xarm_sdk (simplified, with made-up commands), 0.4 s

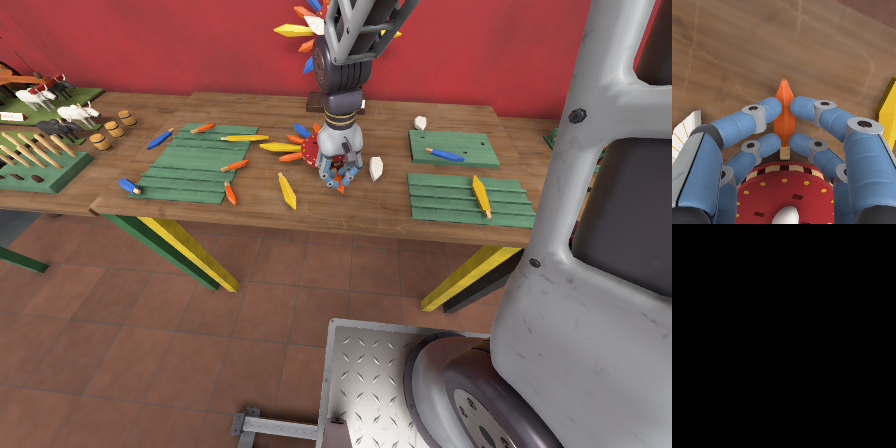R 723 231 898, 1 1 -100, -38 93 0, 7, tips 18 -9 145, 18 13 145, -18 12 145, -18 -11 145. Base. Camera 306 197 1299, 56 6 -83, 10 -100 0
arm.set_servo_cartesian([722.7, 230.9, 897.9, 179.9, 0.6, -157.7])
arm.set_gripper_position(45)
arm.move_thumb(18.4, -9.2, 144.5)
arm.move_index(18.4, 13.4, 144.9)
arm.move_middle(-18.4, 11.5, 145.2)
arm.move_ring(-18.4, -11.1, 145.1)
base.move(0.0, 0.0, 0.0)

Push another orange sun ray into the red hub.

arm.set_servo_cartesian([735.9, 233.9, 898.9, 180.1, -0.5, -156.7])
arm.set_gripper_position(0)
arm.move_thumb(18.4, 17.8, 126.6)
arm.move_index(18.4, -25.6, 117.9)
arm.move_middle(-18.4, -28.5, 116.2)
arm.move_ring(-18.4, 28.8, 116.1)
base.move(0.0, 0.2, 0.0)
